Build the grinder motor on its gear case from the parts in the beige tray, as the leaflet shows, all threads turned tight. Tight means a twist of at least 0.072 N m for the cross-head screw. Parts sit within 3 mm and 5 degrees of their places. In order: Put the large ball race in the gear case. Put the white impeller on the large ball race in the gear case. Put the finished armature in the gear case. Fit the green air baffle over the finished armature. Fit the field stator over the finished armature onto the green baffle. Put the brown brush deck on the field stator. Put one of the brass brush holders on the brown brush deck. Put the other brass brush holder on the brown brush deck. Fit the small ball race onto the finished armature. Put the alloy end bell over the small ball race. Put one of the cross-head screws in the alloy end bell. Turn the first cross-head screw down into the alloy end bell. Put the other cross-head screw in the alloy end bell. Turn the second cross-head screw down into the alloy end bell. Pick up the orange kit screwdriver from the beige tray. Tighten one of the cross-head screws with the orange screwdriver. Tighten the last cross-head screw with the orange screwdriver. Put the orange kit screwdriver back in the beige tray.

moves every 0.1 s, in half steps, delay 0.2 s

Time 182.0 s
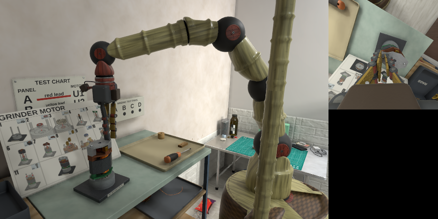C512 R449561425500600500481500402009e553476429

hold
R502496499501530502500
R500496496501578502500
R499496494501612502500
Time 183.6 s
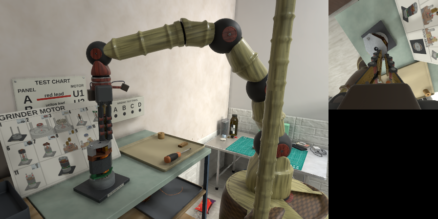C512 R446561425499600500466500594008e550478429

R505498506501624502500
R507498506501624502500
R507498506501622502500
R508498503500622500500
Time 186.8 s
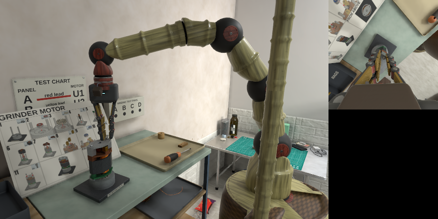C512 R447561427499600500600501507015e551477429

R497498495500378500500
R499498494500378500500
R502496495500376500500
R504496494500376500500
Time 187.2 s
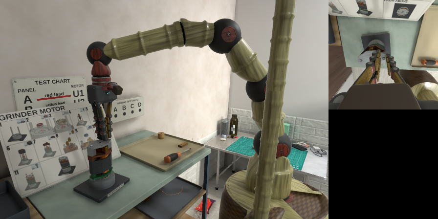C512 R446561426499600500548500588015e550478429

R506496493500376500500
R506496493500376500500
R506496493500376500500
R508496494500376500500
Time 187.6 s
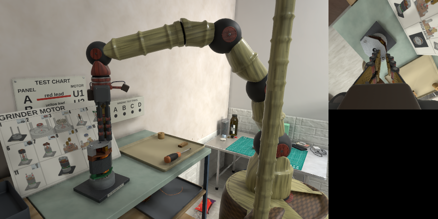C512 R446561424499600500461500592015e550478429

R509496496500376500500
R510496498500378500500
R509496500500378500500
R509496500500376500500
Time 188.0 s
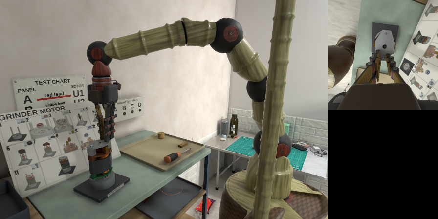C512 R447561424499600500407499538015e551477428

R510496502500376500500
R510498502500376500500
R509498505500376500500
R507498506500376500485
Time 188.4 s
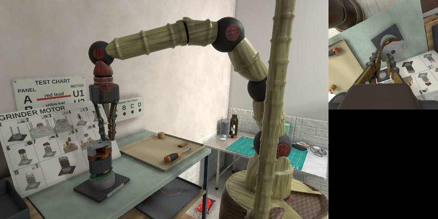C512 R448561424499600500418499442015e552477428

R504498505500408500500
R504496503500456500500
R504496500
hold
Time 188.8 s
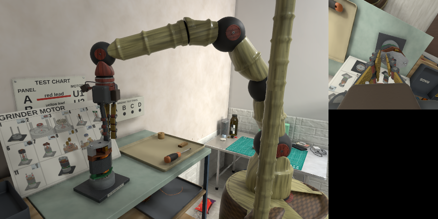C512 R449561425499600500479500402015e553476429

hold
hold
hold
hold
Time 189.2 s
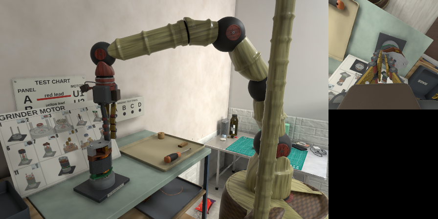C512 R449561425499600500480500402008e553476429

R501496497500530500500
R500496496500578500500
R499496494500612500500
R499496494501622502500
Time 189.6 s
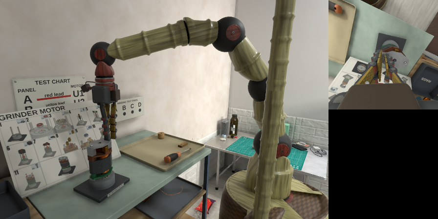C512 R449561425499600500473500404008e553477429

R497496495501624502500
R496496497501624502500
R496496497498624501500
R496496500499624503500
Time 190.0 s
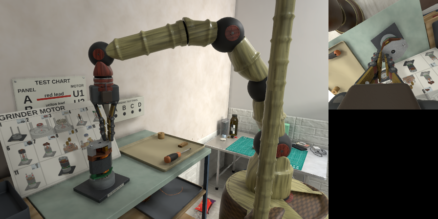C512 R448561424500600500406500467008e552477428

R496496502501624502500
R496496502501624502500
R497496504500624500500
R500496504499624503500
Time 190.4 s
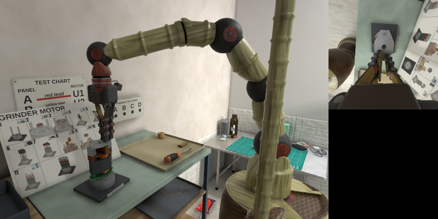C512 R446561424500600500415499553008e550478428

R500496504499624503500
R503496505501624502500
R503496505500624500500
R504496505500624500500
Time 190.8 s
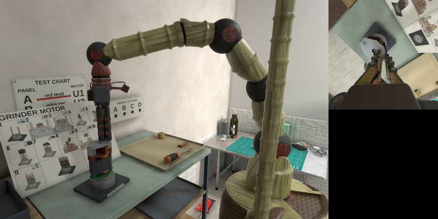C512 R446561425499600500488500599008e550478429

R506496504501624502500
R508496503501624502500
R508496503501624502500
R510496502498624501500
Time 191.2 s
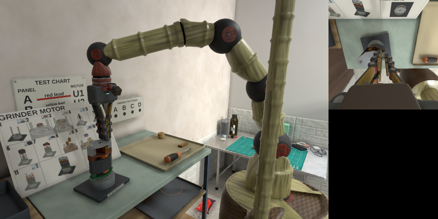C512 R446561426500600500562500579008e550478429

R509496500498624501500
R510496498500624500500
R509496496500622500500
R509496496501622502500
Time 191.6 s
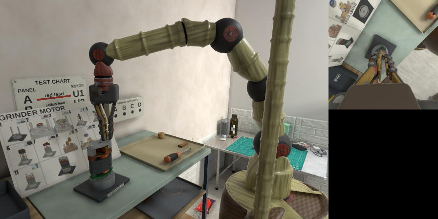C512 R447561427499600500599500489008e551477429

R508498494501624502500
R506498493500624500500
R505498496498592501500
R503498496498544501500
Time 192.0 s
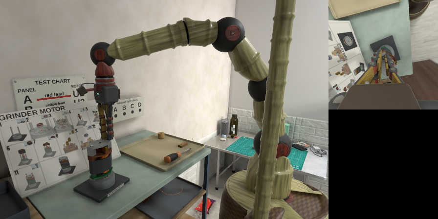C512 R449561426499600501554501416008e552477429

R504498498500512500500
hold
hold
R502498499500498500510
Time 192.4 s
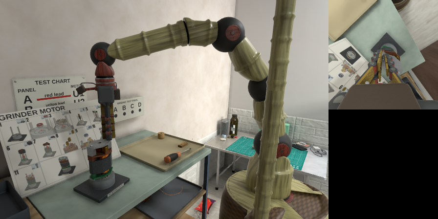C512 R449561426500600500526500403008e552477429

R502498499500498500508
hold
hold
R504498500
R504498503498468501500
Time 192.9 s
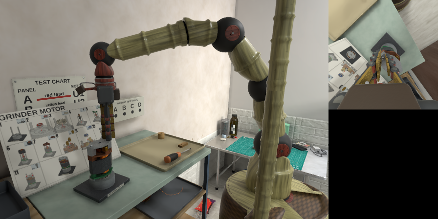C512 R449561425500600500526500403016e552477429

R503496505498420501500
R501496506500388500500
R498496505500378500500
R497496504500376500500
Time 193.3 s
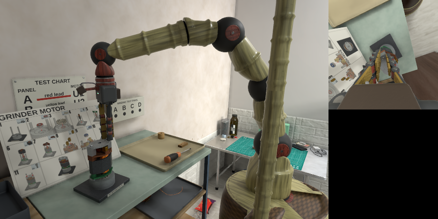C512 R449561426499600499550500413016e552477429

R496496502500376500500
R497496499500376500500
R497496499500376500500
R497496499500376500500
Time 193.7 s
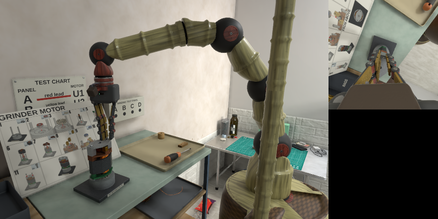C512 R447561427499600500600501495016e551477429

R496496497500376500500
R497498495500376500500
R499498494500376500500
R501496493500376500500
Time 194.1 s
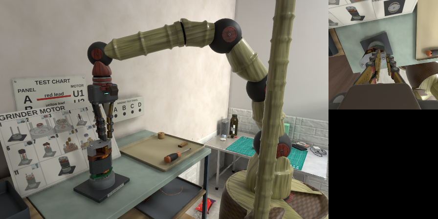C512 R446561426499600500566501575016e550478429

R504496494500376500500
R504496494500376500500
R506496493500376500500
R507496492500376500500
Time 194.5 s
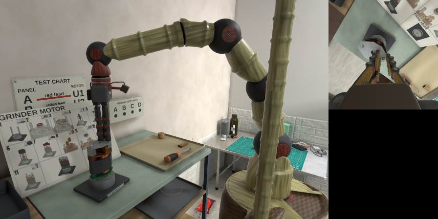C512 R446561425499600500482500598016e550478429

R508498494500376500500
R509496496500376500500
R510496498500376500500
R509496500500376500500
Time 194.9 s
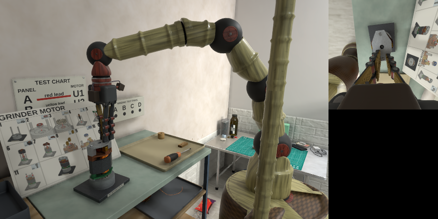C512 R446561424499600500412499548016e550478428

R509498500500376500500
R510496502500376500500
R510496502500376500500
R509498505500376500500
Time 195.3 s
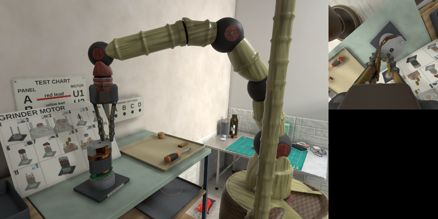C512 R448561424499600500408499461016e551477428

R507498506500378500484
R504498505500408500500
R505498502500456500500
R504498500500488500500
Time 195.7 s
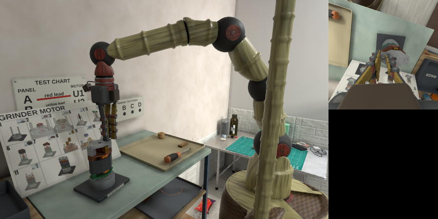C512 R449561425499600500471499404016e552477429

hold
hold
hold
R503498496500532500500
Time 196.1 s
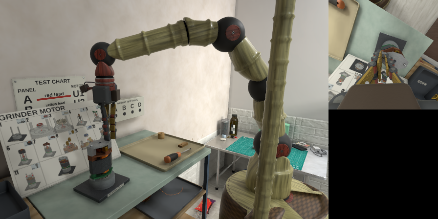C512 R449561425499600500481500402008e553477429

R502498495500580500500
R499498494500612500500
R499498494500622500500
R497498495501624502500
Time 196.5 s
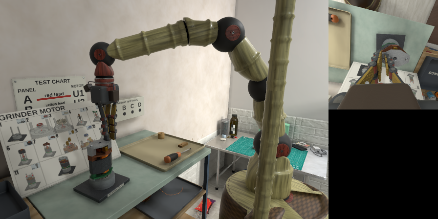C512 R449561424499600500457500410008e552477429

R496498495501624502500
R496498497498624501500
R496498500498624501500
R496498500500624500500
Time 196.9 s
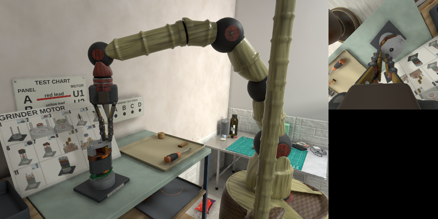C512 R447561424499600500401500488008e551477428

R496498502501624502500
R497498504501624502500
R498498505499624503500
R500498504499624503500
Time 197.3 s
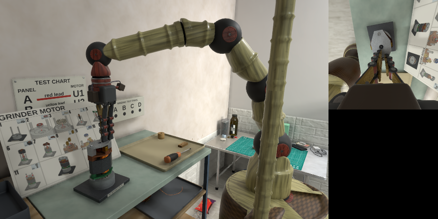C512 R446561424500600500429500570008e550478428

R501498506501624502500
R503498505500624500500
R504498505500624500500
R504498505501624502500
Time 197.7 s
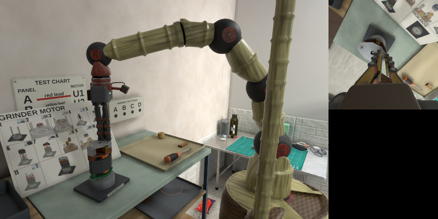C512 R446561425500600500510500599008e549478429

R506498504501624502500
R508498503501624502500
R508500503500624500500
R509500500500624500500
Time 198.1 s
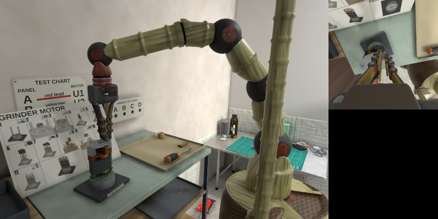C512 R446561426500600500584500554008e550478429

R508500498501624502500
R508500498501624502500
R507500497500624500500
R506500495500624500500
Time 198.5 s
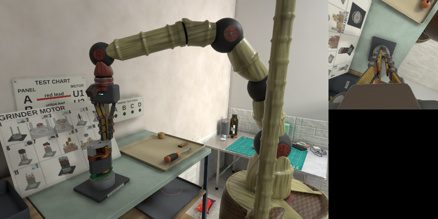C512 R448561427499600500595501469008e551477429

R506500493500624500500
R505500496500592500500
R503500496500544500500
hold
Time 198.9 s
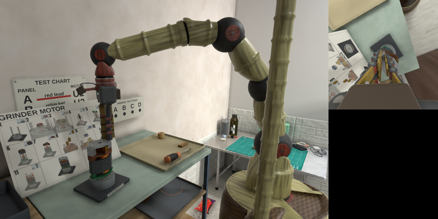C512 R449561426499600500537500407008e552477429

hold
R502496499500500500500
hold
hold
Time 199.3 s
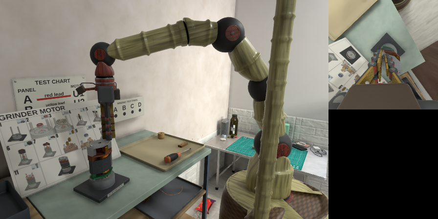C512 R449561426500600500527500404008e552477429

hold
hold
R504496500500500500500
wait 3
R504496500500500500510
R504496500500500500508
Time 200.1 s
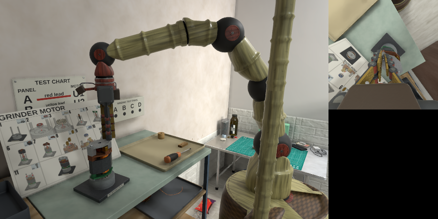C512 R449561426500600500526500403008e552477429

hold
hold
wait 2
R502498499
hold
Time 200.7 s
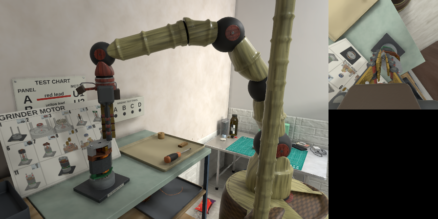C512 R449561426500600500526500403012e552477429

R500498500498486501500
R499498503498444501500
R500498504498406501500
R499498503500390500500
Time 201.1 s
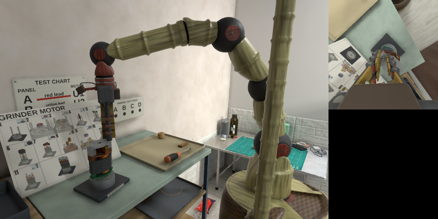C512 R449561426500600500529500404016e552477429

R499498503500388500500
R496498502500388500500
R496498502500388500500
R498498501500388500500
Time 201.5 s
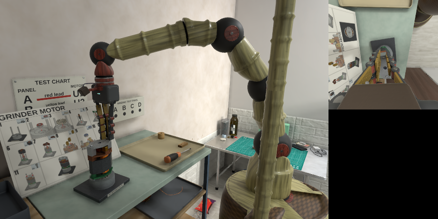C512 R448561426500600500586500448016e552477429

R497498499500388500500
R499498498500388500500
R498498496500388500500
R500498496500388500500
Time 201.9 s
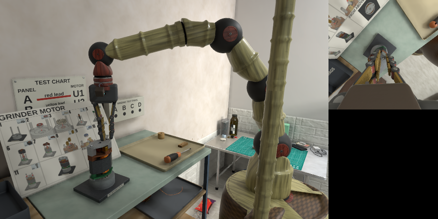C512 R447561427499600500597501526016e551477429

R499498494500388500500
R499498494499388498500
R502498495499388498500
R504500494500388500500
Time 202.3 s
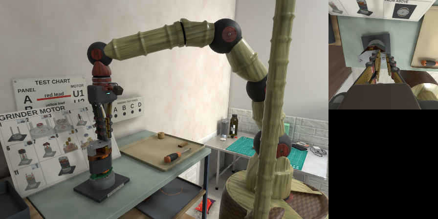C512 R446561426499600500556501583016e550478429

R506500493500402500485
R505500496500442500500
hold
hold
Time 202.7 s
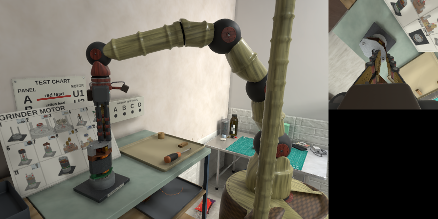C512 R445561425499600500472500596016e549478429

hold
hold
hold
hold
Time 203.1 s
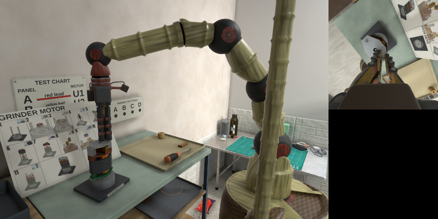C512 R445561424500600500464500593009e549478429

R503500501500514500500
R504500503501554502500
R503500505501592502500
R503500507500610500500
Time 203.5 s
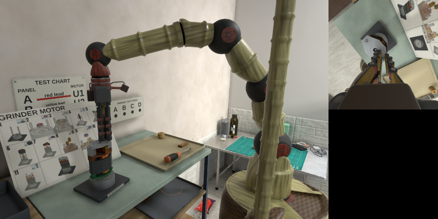C512 R445561425500600500467500594008e549478429

R505500506500614500500
R507500506500616500500
R506500504502616499500
R508500503500614500500
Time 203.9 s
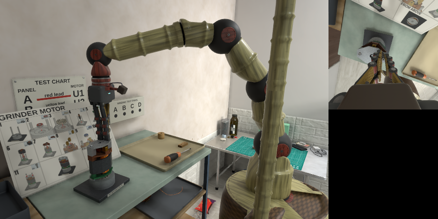C512 R445561426499600499536501593008e549478429

R508500503500614500500
R509500500500614500500
R508500498500614500500
R508500498500616500500
